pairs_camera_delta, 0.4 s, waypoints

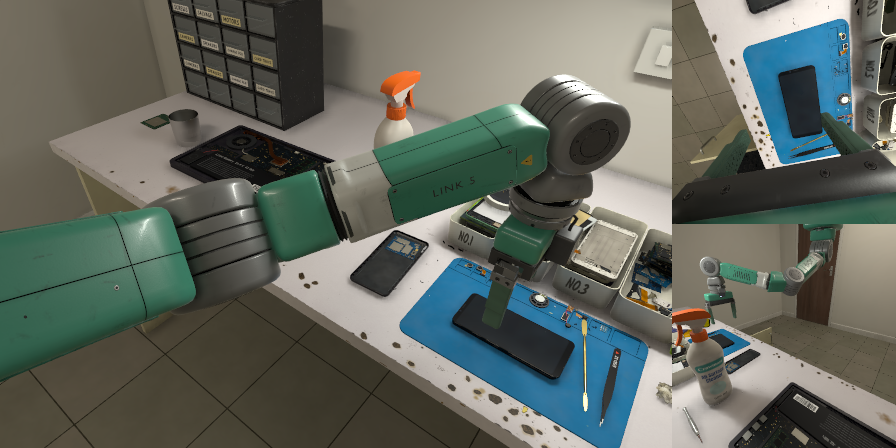R 218 82 560, 0 78 62, 64 -48 60, 99. Base. Camera 532, 0 -78 -62

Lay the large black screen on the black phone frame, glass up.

done
